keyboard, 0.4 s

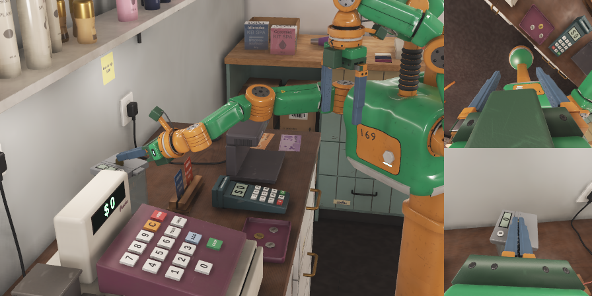R -257 575 1281, -84 37 41, 44 0 90, 1. L 230 397 1080, 0 100 0, -52 0 86, 80. Camera 728, -1 40 92, 100 2 0

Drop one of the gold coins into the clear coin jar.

R> a1 f1 z34
